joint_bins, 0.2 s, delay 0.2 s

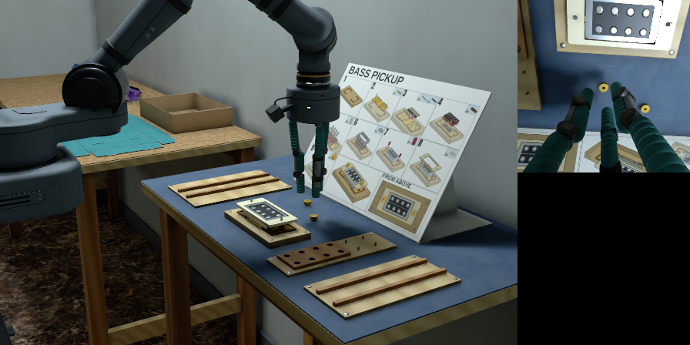R joints -9 35 35 93 -17 61 -90, 573 -155 72, 0 -1 -100, -74 68 0, 28. Torso joints 732. Base. Camera -88 -1172 493, 45 84 -31, 88 -47 -1

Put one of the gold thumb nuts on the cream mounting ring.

127 129 133 129 130 121 128 55 128 128 128 128
